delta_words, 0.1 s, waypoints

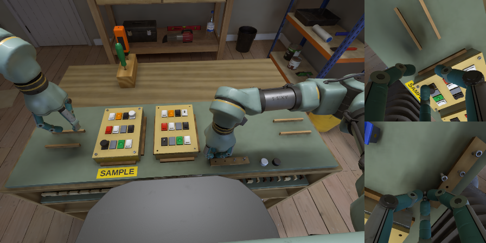R 111 535 279, 0 100 0, 6 0 -100, 10, tips 0 -13 147, 11 6 147, -12 7 147. L -351 431 322, 0 100 0, -6 0 100, 37, tips 0 27 146, 23 -14 147, -23 -13 147. Base. Head -4 52. Camera 579, 0 79 61, 100 0 0

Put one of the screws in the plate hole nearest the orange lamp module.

R right 0 tipaway 0 close 10t500505500i495497500m505497500 L right 0 tipaway 0 close 1t500500500i499500500m500500500 B500501500
